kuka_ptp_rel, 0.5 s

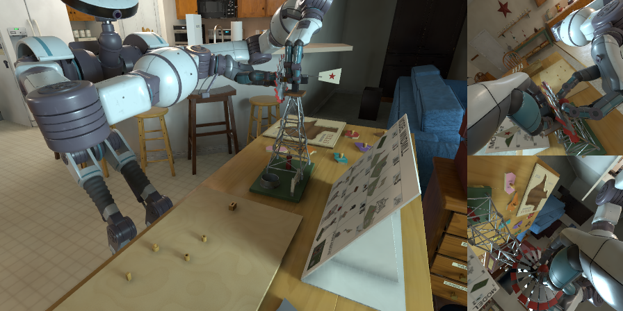R joints 121 19 -84 125 16 -60 -24, 660 250 329, 98 20 -1, -20 95 -26, 16, tips 21 36 153, 33 73 155, 9 71 154. L joints 126 58 -69 93 119 -82 -38, 723 261 339, 2 -6 -100, -21 97 -6, 21, tips 22 -36 153, 29 -77 154, 6 -77 154. Torso joints 345. Camera 1108 -537 491, -56 71 -44, 79 61 -2

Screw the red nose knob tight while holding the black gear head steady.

R: PTP_REL {A1 -12.04, A2 -0.13, A3 -2.39, A4 -1.06, A5 -46.82, A6 -1.58, A7 58.25}
R: GRIP(0.8)
R: SET_index({index_x -0.4, index_y -1.4, index_z -1.1})
L: GRIP(5.8)
